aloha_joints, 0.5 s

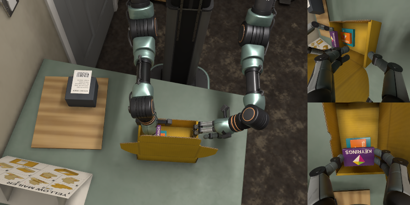R joints 20 -9 73 2 -93 3, 527 -124 104, 0 19 -98, 100 0 0, 68, tips 0 -43 145, 12 42 147, -12 42 146. L joints 20 -4 69 36 -88 -89, 527 54 127, 0 -64 -77, 0 77 -64, 44, tips 0 31 146, 12 -30 147, -12 -30 147. Torso joints 881. Base. Camera 971 -113 1278, -44 -2 -90, -6 100 1
[0.352, -0.073, 1.210, 0.628, -1.544, -1.560, 0.35, 0.000, 0.031, 0.146, 0.012, -0.030, 0.147, -0.012, -0.030, 0.147, 0.354, -0.160, 1.282, 0.037, -1.627, 0.052, 0.54, 0.000, -0.043, 0.145, 0.012, 0.042, 0.147, -0.012, 0.042, 0.146, 0.881, 0.000, 0.000, 0.000]

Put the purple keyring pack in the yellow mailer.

[0.352, -0.072, 1.211, 0.628, -1.544, -1.560, 0.35, 0.000, 0.031, 0.146, 0.012, -0.030, 0.146, -0.012, -0.030, 0.147, 0.362, -0.150, 1.162, 0.047, -1.516, 0.045, 0.43, 0.000, -0.008, 0.136, 0.012, 0.013, 0.141, -0.012, 0.013, 0.140, 0.881, 0.000, 0.000, 0.000]
